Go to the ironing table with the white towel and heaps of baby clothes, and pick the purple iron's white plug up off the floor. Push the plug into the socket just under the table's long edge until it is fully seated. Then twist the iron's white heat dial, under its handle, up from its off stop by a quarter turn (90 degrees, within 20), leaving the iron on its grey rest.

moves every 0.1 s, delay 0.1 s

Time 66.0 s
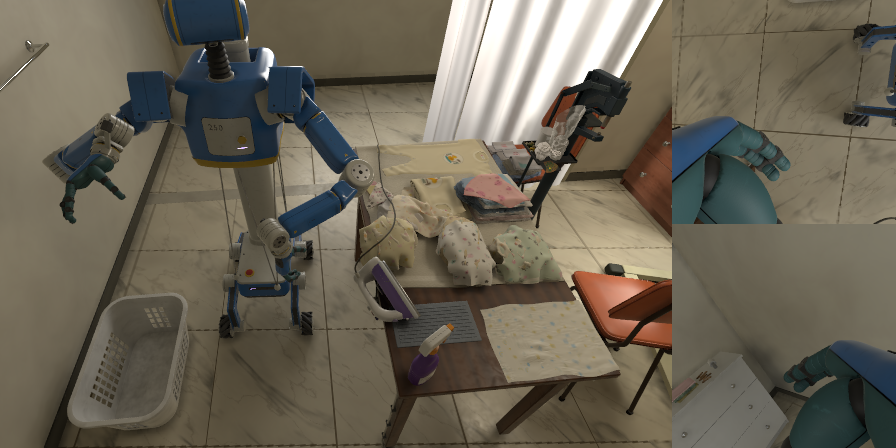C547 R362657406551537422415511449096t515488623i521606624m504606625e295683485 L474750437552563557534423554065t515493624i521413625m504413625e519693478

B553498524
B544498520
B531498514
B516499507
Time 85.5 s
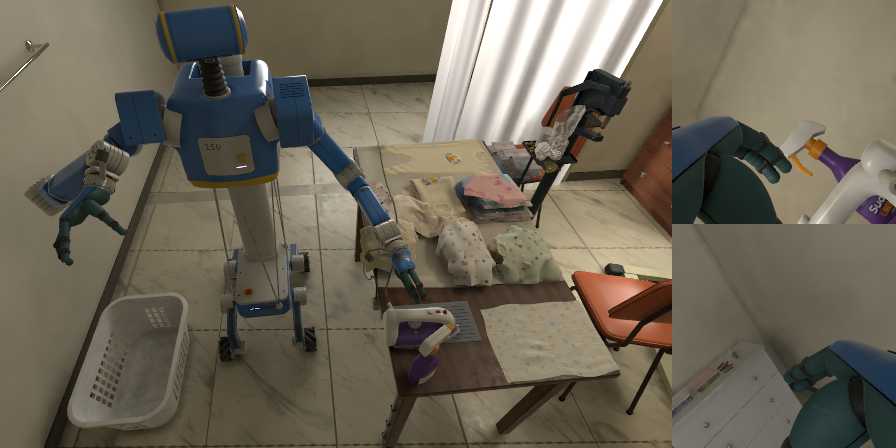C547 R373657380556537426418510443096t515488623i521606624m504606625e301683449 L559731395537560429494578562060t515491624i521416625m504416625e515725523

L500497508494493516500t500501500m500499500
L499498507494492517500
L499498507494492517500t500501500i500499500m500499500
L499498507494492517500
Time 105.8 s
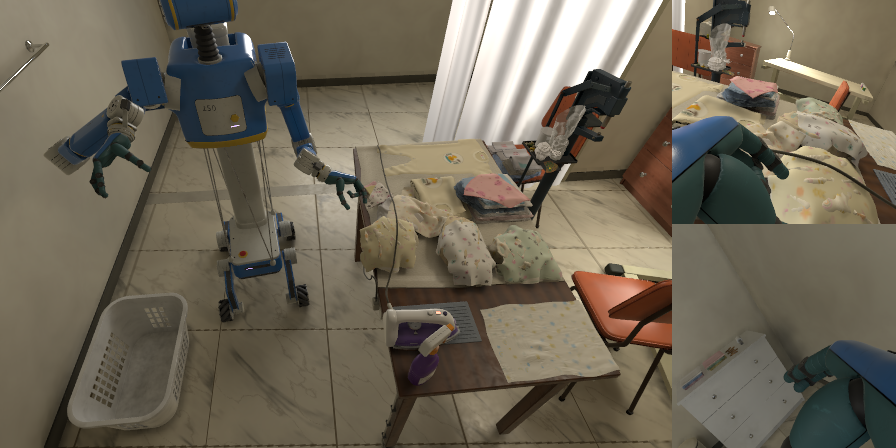C547 R369657434564537432425511435096t515488623i521606624m504606625e290683495 L519727485540556427413499451034t515487624i515420625m506457574e470736583

L493536500503482502500t500496500i500506500e496501481
L502541500503484502500t499500500i500499500m500500501e493502484
L507542499503488502500t500501500e491502487
L508539499502491501500e493501489
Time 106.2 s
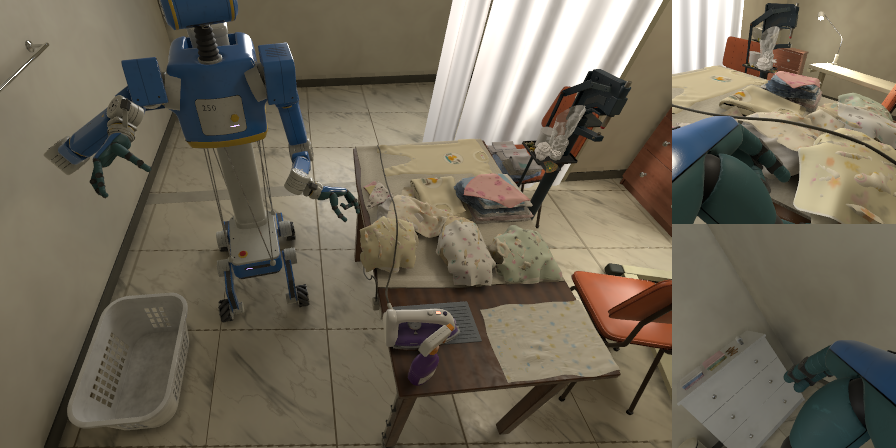C547 R369657434564537432425511435096t515488623i521606624m504606625e290683495 L517744485555560443428500430031t515485624i515422625m506456574e466737574

L507531499501494501500t500501500e496500493
L505524499
L504516499
L503510500
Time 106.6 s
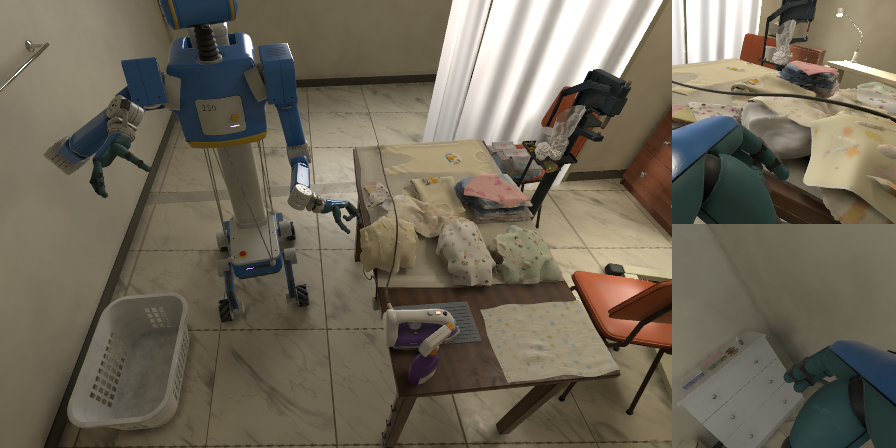C547 R369657434564537432425511435096t515488623i521606624m504606625e290683495 L520754484558561447432500426032t515486624i515421625m506456575e465737572

L501504500500500500500
hold
L500498501
hold
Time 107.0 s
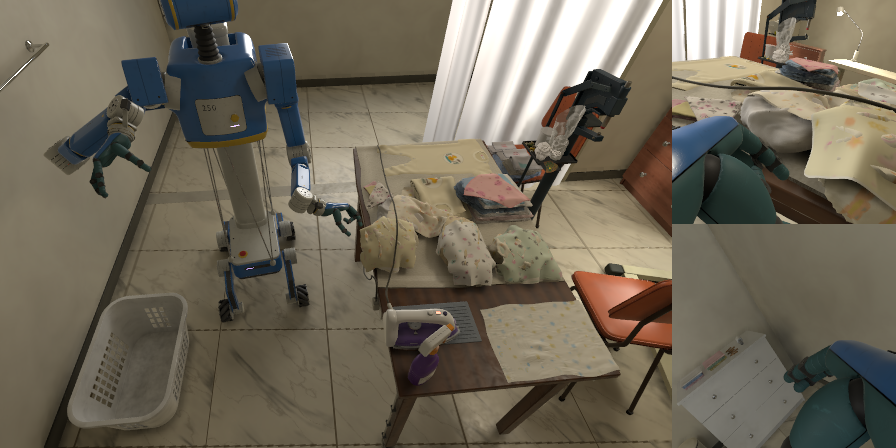C547 R369657434564537432425511435096t515488623i521606624m504606625e290683495 L520756484558561447432500426032t515486624i515421625m506456575e465737572

hold
L506499497
L511500492
L515500488e515497485
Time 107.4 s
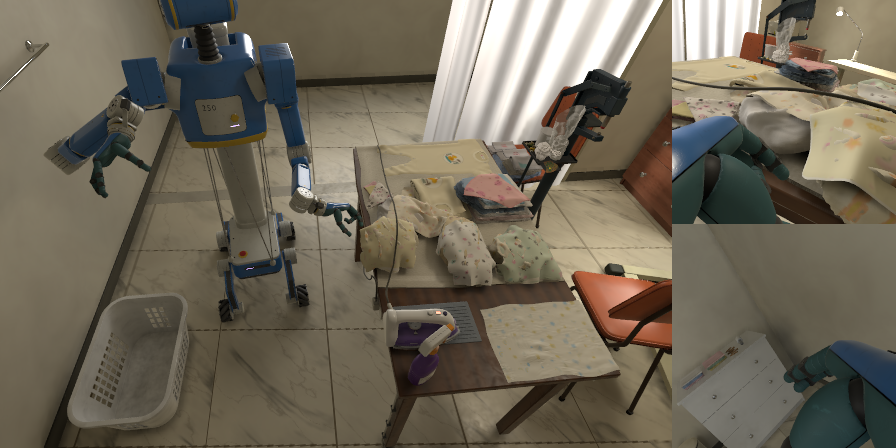C547 R369657434564537432425511435096t515488623i521606624m504606625e290683495 L521756483558561447432500426032t515486624i515421625m506456575e465737572

L516500487500499500500e517496484
L515499488
L514499490
L511499491
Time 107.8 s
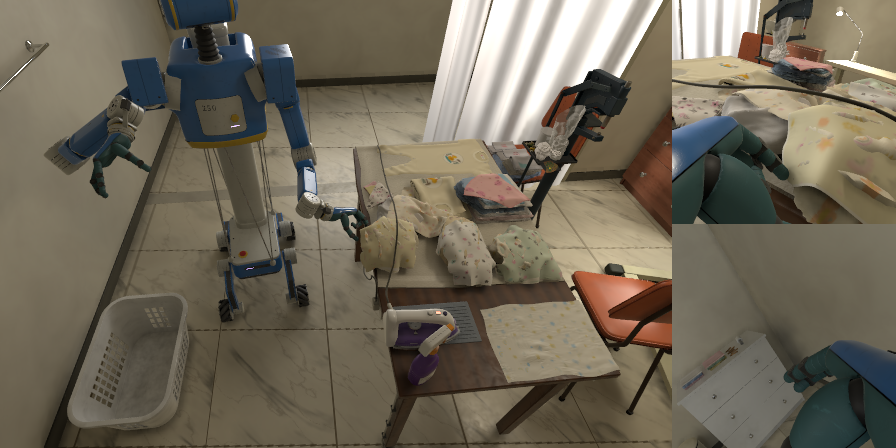C547 R369657434564537432425511435096t515488623i521606624m504606625e290683495 L528757477559561447433500426032t515486624i515421625m506456575e471736565

L511499492
L510498493
L511499494
L510499493
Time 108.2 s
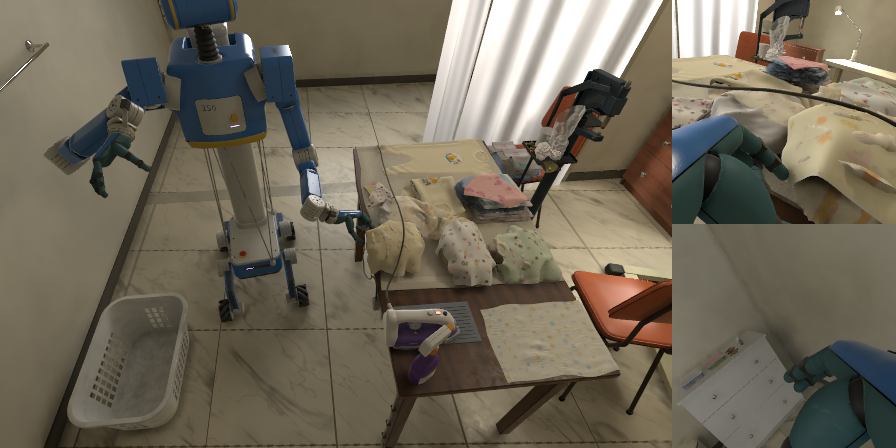C547 R369657434564537432425511435096t515488623i521606624m504606625e290683495 L531757474559561447433500426032t515486624i515421625m506456575e473735562

L511499493i500499500
L510498493
L510498494
L510499494
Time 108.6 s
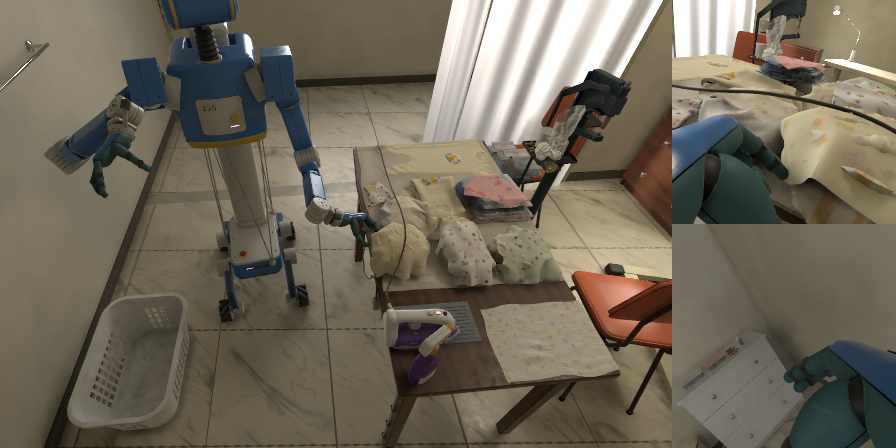C547 R369657434564537432425511435096t515488623i521606624m504606625e290683495 L536756471559561447433500426033t515486624i515420625m506456575e475734558

L510499493
L510499492
L510499493i500501500
L510499494
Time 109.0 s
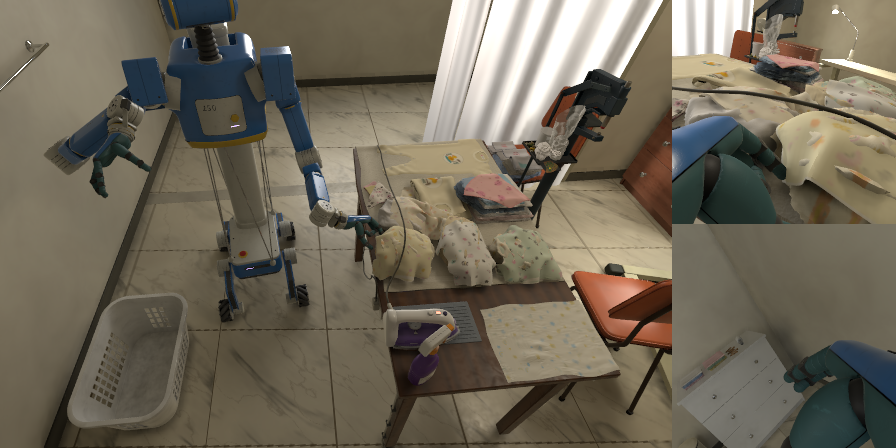C547 R369657434564537432425510435096t515488623i521606624m504606625e290683495 L539757468559561447433500426033t515486624i515420625m506456575e476733555

L510498493
L510499493
L510498493
L510499494i501501500
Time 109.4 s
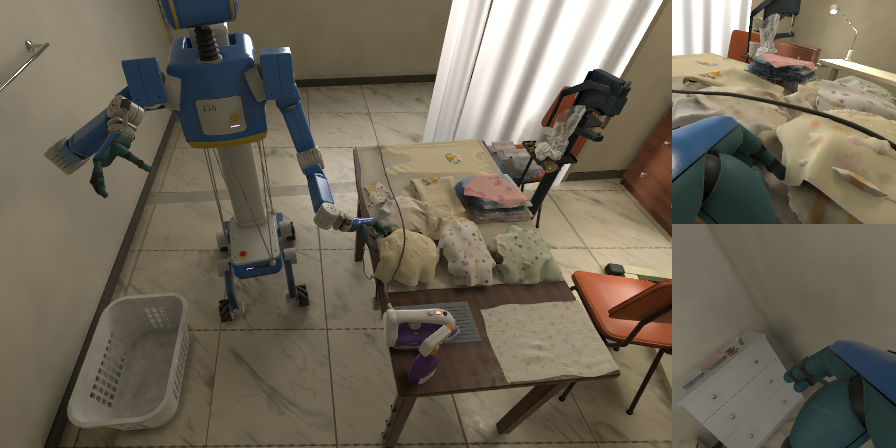C547 R369657434564537432425510435096t515488623i521606624m504606625e290683495 L544757464559561447433500426033t515486624i515420625m506456575e479731551

L510499493
L508499494
L506499497
L503498499
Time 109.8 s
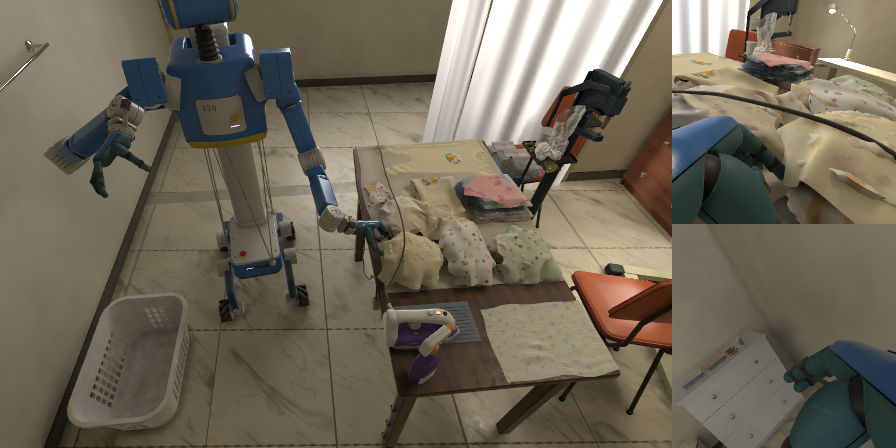C547 R369657434564537432425510435096t515488623i521606624m504606625e290683495 L547757462559561447433500426033t515486624i515421625m506456575e480729548

Le505498499
hold
hold
hold
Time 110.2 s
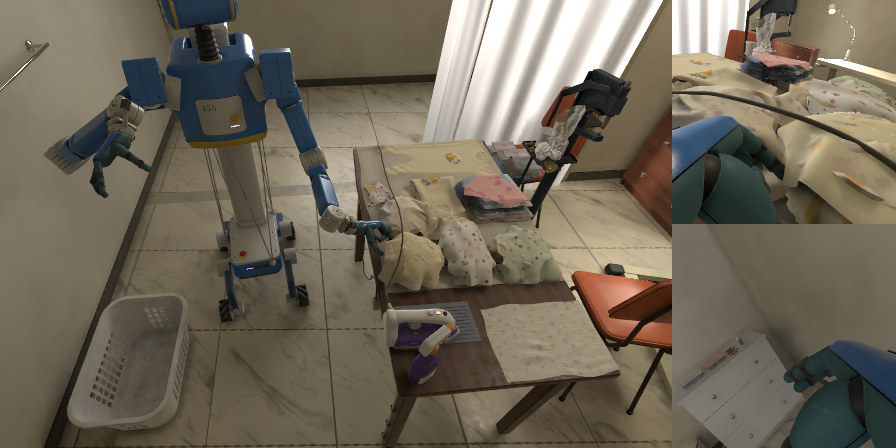C547 R369657434564537432425510435096t515488623i521606624m504606625e290683495 L548757462559561447433500426033t515486624i515421625m506456575e482729548

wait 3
L495498504
L490497508
L484496511
L480495514501501500500t500501500i500499500
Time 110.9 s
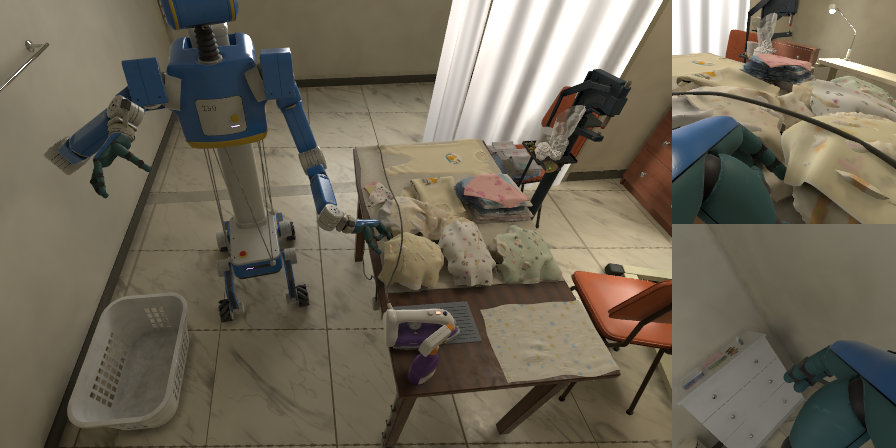C547 R369657434564537432425510435096t515488623i521606624m504606625e290683495 L544756464559561447433500426032t515486624i515421625m506456575e480730551

L477493516
L474491519t500504500i500495500
L472488520t500504500
L470485522t500505500i500495500
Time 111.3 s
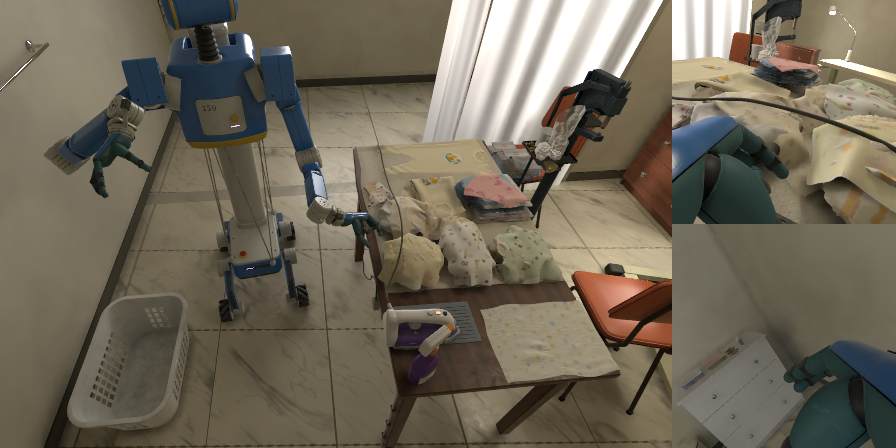C547 R369657434564537432425510435096t515488623i521606624m504606625e290683495 L534753471558562447432501426037t515489624i515417625m506456575e475734559

L469483522t500505500i500495500
L468482523t500505500i499495500e488505519
L468482522t500506500i499495500e489504518
L468483522t500505500i500496500e488504517
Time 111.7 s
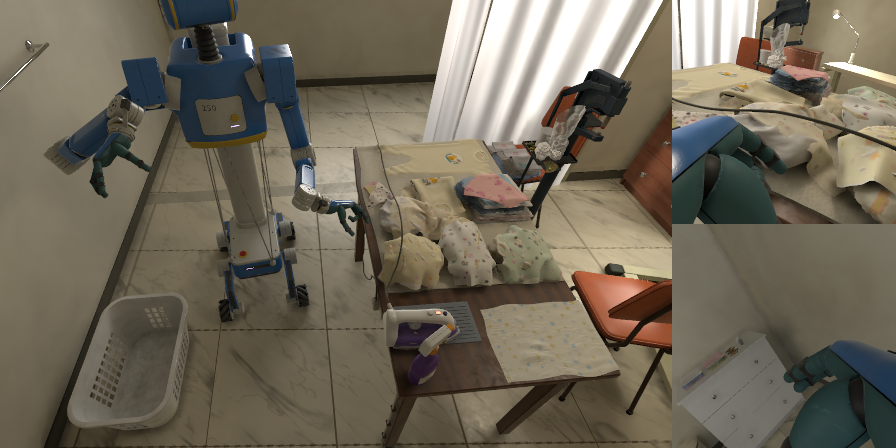C547 R369657434564537432425510435096t515488623i521606624m504606625e290683495 L522747479558562447432501426045t515494624i515412625m506456575e470736565

L471484520t500506500i500494500
L476486518
L482490513
L488493509
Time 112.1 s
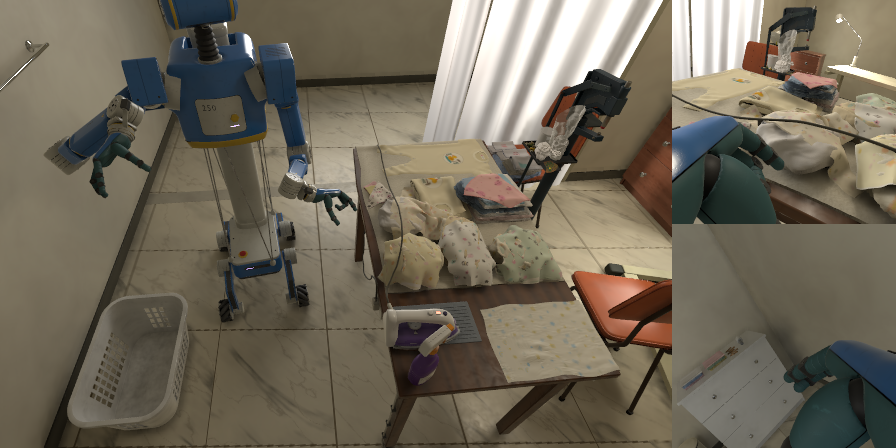C547 R369657434564537432425511435096t515488623i521606624m504606625e290683495 L511741487558562447432501426054t515500624i515406625m506456575e466737571

hold
L499498502
hold
hold
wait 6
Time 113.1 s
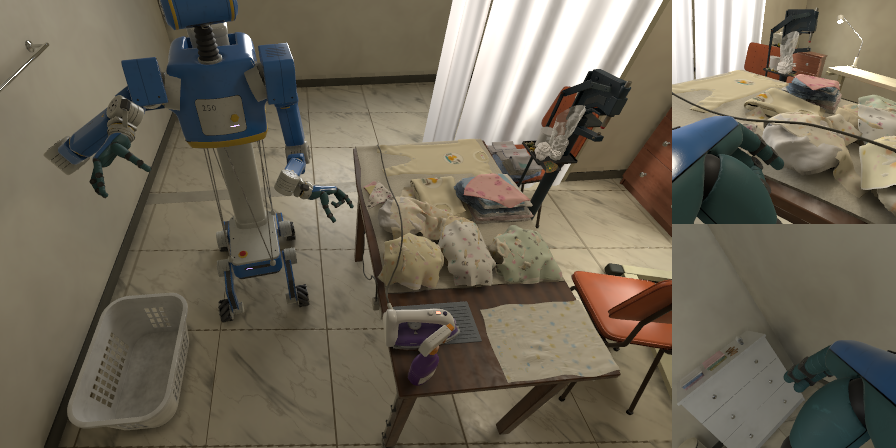C547 R369657434564537432425511435096t515488623i521606624m504606625e290683495 L509740488558562447432501426054t515500624i515406625m506456575e464738573

hold
hold
hold
hold
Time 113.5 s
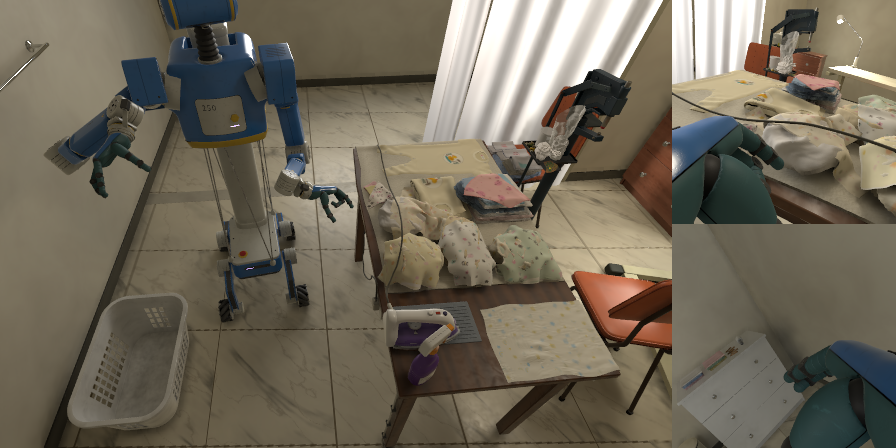C547 R369657434564537432425511435096t515488623i521606624m504606625e290683495 L509740488558562447432501426054t515500624i515406625m506456575e464738573

hold
hold
hold
hold
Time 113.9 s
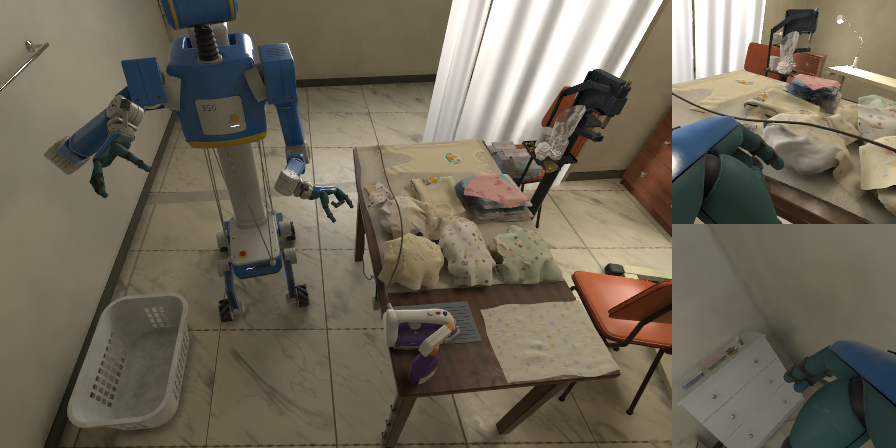C547 R369657434564537432425511435096t515488623i521606624m504606625e290683495 L509740488558562447432501426054t515500624i515406625m506456575e464738573

done
